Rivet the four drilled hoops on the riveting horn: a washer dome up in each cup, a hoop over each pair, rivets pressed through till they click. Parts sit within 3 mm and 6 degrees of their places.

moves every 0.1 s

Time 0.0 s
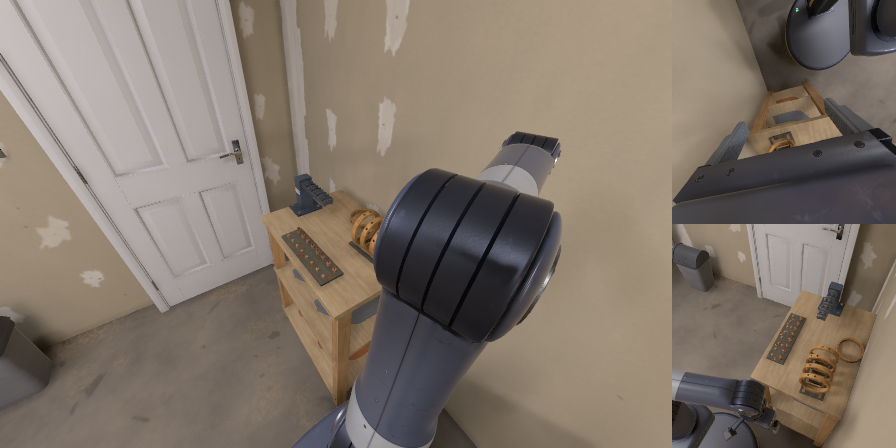C538 R574603343499600499419499441110e520534278 E465537

hold
E510502
E535508
E565515
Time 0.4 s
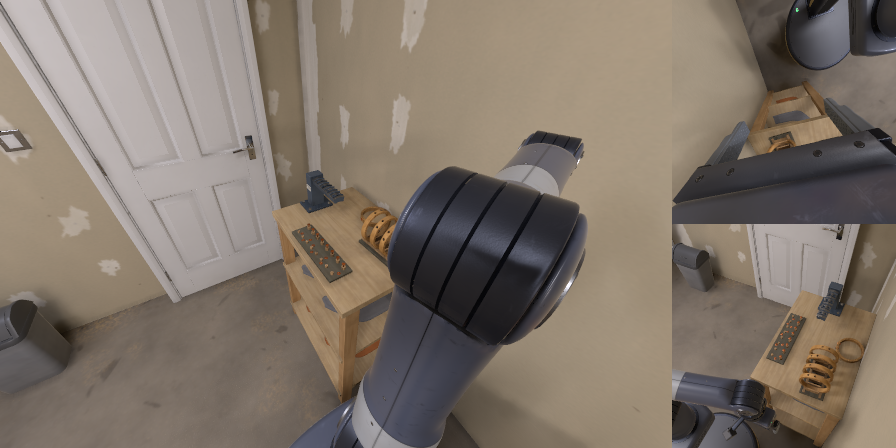C539 R583602337499600499415499448110e525534277 E470538

E585520
E584520
E561514
hold
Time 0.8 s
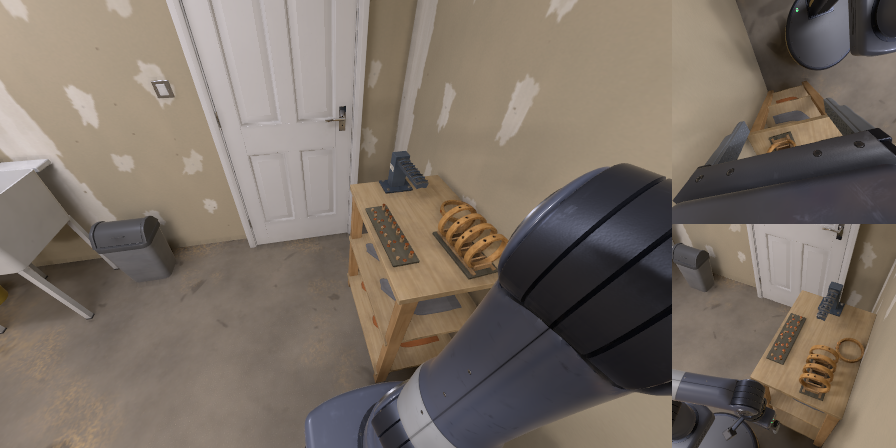C543 R615600305499600500402499478110e540532267 E489543

hold
hold
hold
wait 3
B501501498
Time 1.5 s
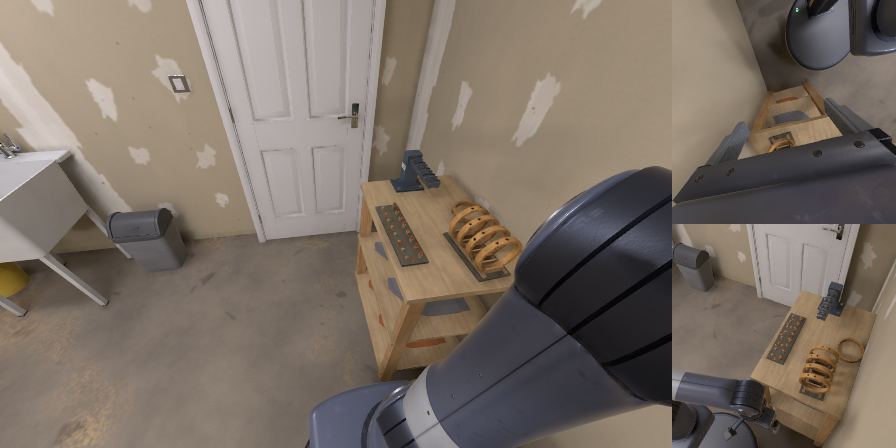C543 R617600302499600500402499480110e541532265 E490543

B503505494
B505510489
B508514484
B511518479
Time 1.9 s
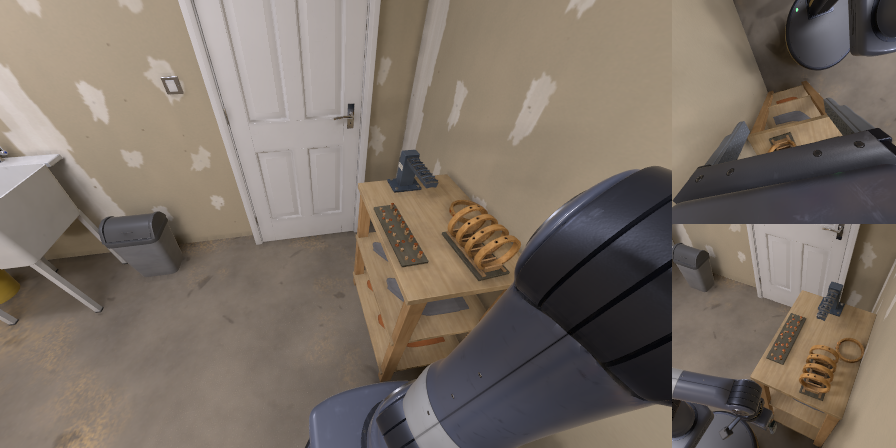C543 R617600302499600500402499480110e540532266 E490543

B514523473
B516527468
B519531463
B521534460
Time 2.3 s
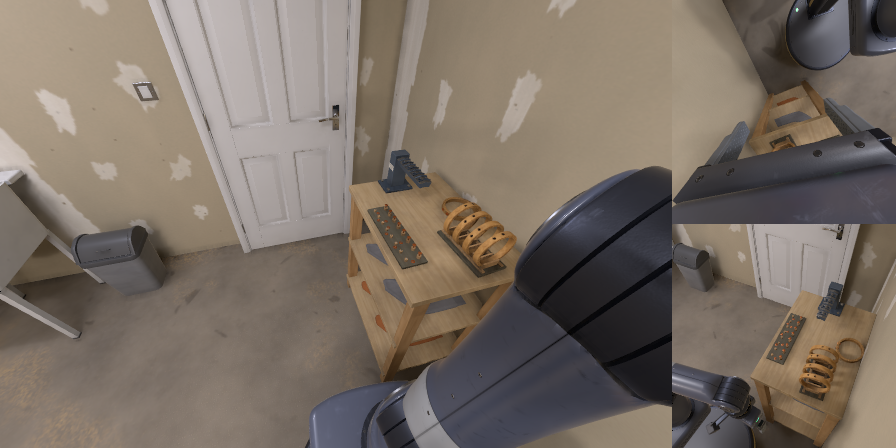C543 R617600302499600500402499480110e541532266 E490543

B523537456
B525541451
B528544447
B530547443
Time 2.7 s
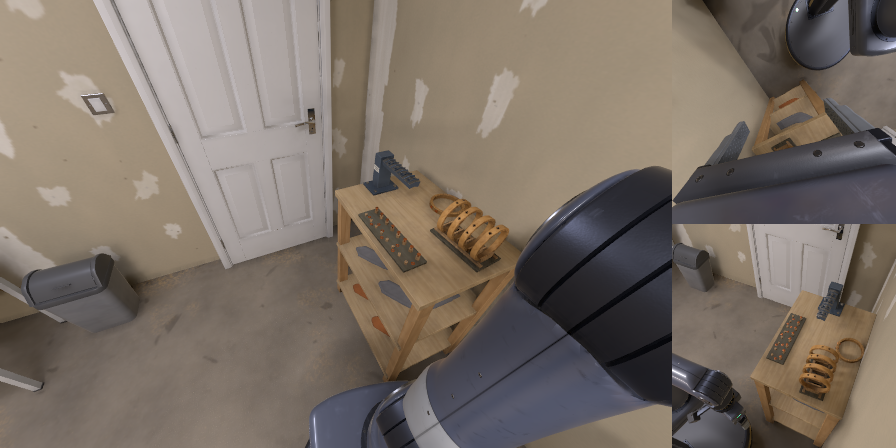C543 R617600302499600500402499480110e541532266 E490543

B532550440
B534553436
B535554434
B537557431
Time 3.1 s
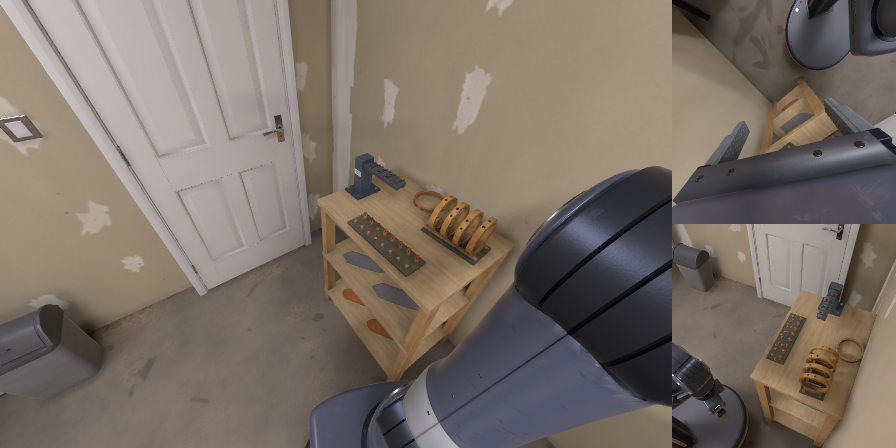C543 R617600302499600500402499480110e541532266 E490543

B538558430
B539559428
R500500501 B539559427
B540561426
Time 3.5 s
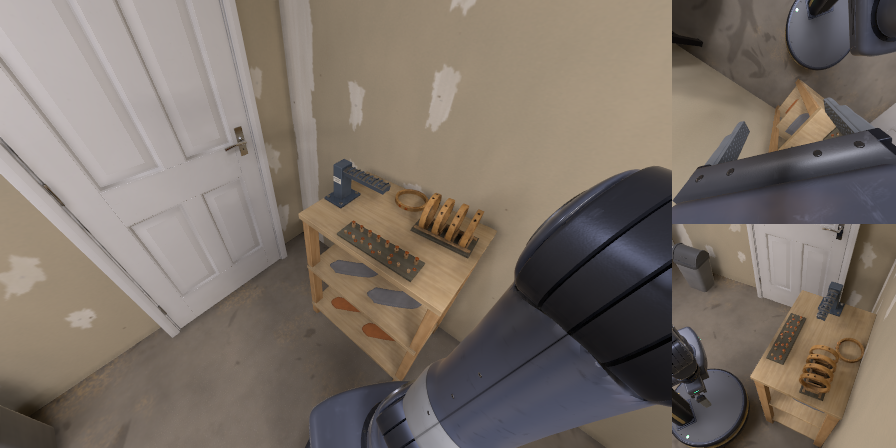C543 R617600302499600500402499480110e538532267 E490543

B540562425
B540561426
B540560426
B540561426
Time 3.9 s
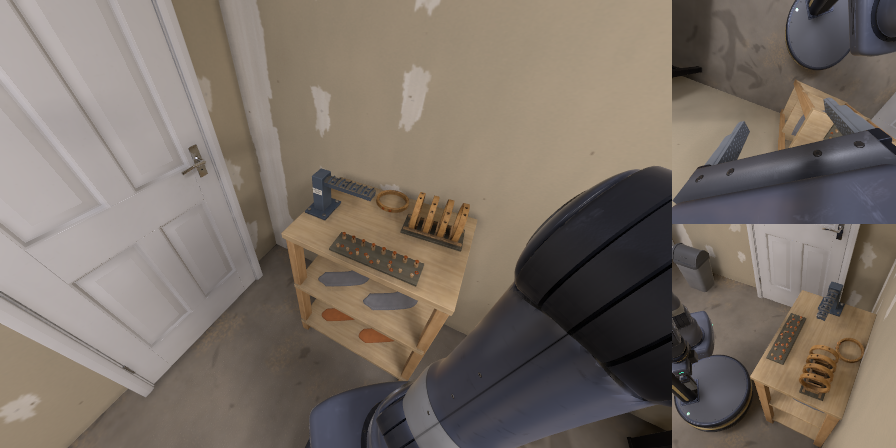C543 R617600302499600500402499481110e542532266 E490543

B539560427
B538558429
B537557431
B537556432
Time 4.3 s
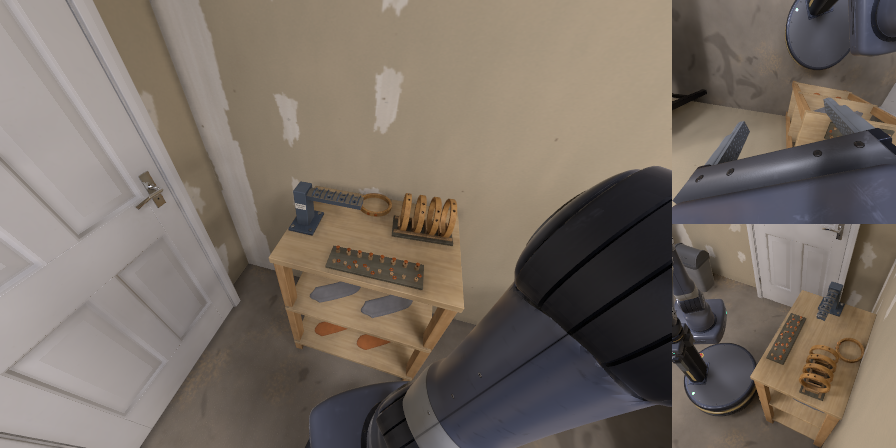C543 R617600302499600500402499481110e539532267 E490543

B535554434
B533551438
B531549441
B530547444
